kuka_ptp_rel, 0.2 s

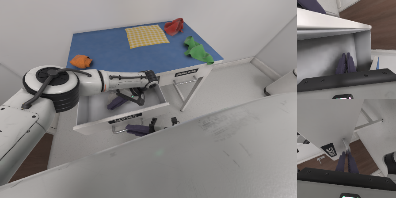R joints 5 51 -71 131 -37 -22 -3, 289 20 661, 52 79 -32, -54 2 -84, 12. L joints 81 -18 -121 59 82 -114 73, 432 86 664, 6 81 -59, 4 59 81, 7. Torso joints 184. Base. Head -19 58. Camera 135 -22 1138, 50 -17 -85, -32 -95 0

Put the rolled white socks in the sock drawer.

R: GRIP(0.0)
L: PTP_REL {A1 0.49, A2 0.63, A3 0.30, A4 1.19, A5 0.16, A6 -0.22, A7 0.37}
L: GRIP(29.0)
